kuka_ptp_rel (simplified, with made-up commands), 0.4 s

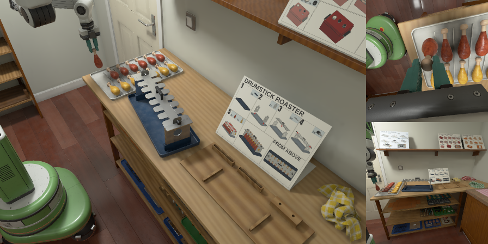R joints -93 81 103 134 -78 -85 53, 571 112 1082, 0 -7 -100, 100 -8 0, 24. Torso joints 593. Base. Camera 24 -1334 1905, 46 56 -68, 77 -63 0

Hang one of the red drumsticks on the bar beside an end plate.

PTP_REL {A1 9.91, A2 -4.22, A3 -2.37, A4 1.07, A5 2.46, A6 -2.51, A7 -18.99}
GRIP(17.1)
